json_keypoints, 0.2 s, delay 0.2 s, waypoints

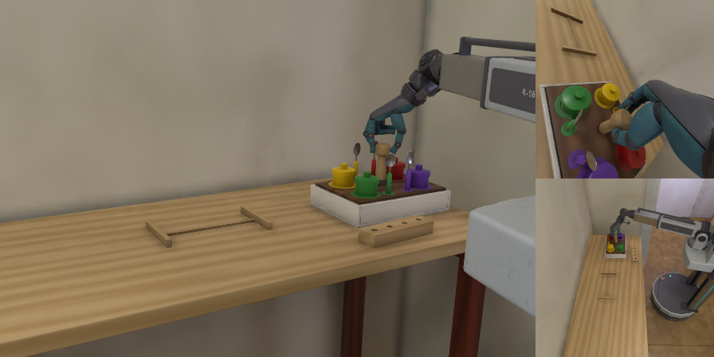R 769 -13 157, 1 0 -100, 66 75 0, 33, tips 15 22 122, 24 70 123, 7 71 123, -9 31 78, -18 32 70. Base. Camera -520 707 464, 92 -30 -26, -31 -95 2
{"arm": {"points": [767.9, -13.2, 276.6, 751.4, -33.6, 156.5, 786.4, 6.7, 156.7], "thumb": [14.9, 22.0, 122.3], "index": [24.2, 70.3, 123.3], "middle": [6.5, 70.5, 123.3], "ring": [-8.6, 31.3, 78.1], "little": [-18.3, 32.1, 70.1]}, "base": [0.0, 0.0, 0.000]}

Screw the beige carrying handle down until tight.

{"arm": {"points": [768.1, -14.9, 276.6, 754.4, -23.4, 156.5, 783.4, -5.4, 156.8], "thumb": [20.6, 63.9, 101.1], "index": [21.3, 46.8, 116.2], "middle": [5.5, 48.4, 113.2], "ring": [-8.6, 30.3, 74.1], "little": [-16.2, 31.1, 66.0]}, "base": [0.1, 0.1, 0.001]}
